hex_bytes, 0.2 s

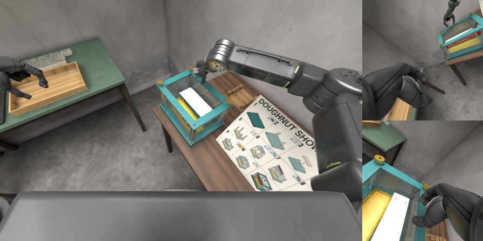R 87 421 478, 1 100 2, -27 -2 96, 34, tips 13 16 105, 20 63 106, 5 63 106, -9 34 55, -18 33 50. L -407 275 270, 0 100 1, -42 1 -91, 34, tips 13 -16 105, 20 -62 105, 5 -63 105, -8 -34 56, -19 -34 49. Base. Head 0 58. Camera 663, 0 85 52, 100 0 0

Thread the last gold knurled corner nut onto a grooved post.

6BB79783880A80688E9298008008008008008008008008008008008008008008008047FF7FE800800800948800800800800800800800800800800800800800800800800800800800800
